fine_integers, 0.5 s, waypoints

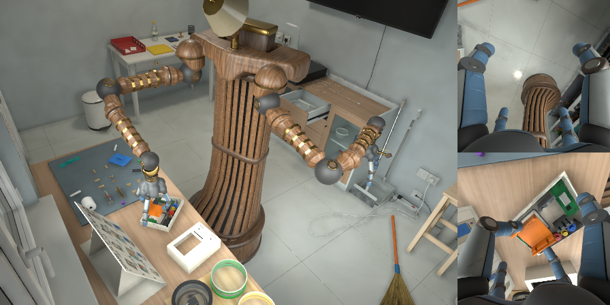R 619 -14 97, 0 0 -100, -39 92 0, 69, tips 0 -44 179, 116 0 177, 1 45 178, -115 0 177. L -153 714 209, 0 -1 -100, 66 75 0, 195, tips 0 110 179, 110 0 179, 0 -110 179, -110 0 179. Base. Camera 1322 837 1279, -66 -42 -62, -58 82 6
61931,-1353,9669,-6238,30790,-43,6919,0,-4413,17856,11584,7,17704,107,4466,17813,-11510,3,17723,-15251,71422,20945,11077,29375,-81,19540,0,10969,17886,10981,-2,17880,-1,-10982,17880,-10983,-1,17879,0,0,0

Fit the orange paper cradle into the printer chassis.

61999,-1166,8638,-6241,30726,15,5443,0,-3718,17593,11658,7,17712,102,3391,17443,-11610,2,17722,-15253,71422,21047,11201,29350,-41,19540,0,10969,17886,10982,-1,17879,-1,-10982,17880,-10984,-1,17879,60,-13,4
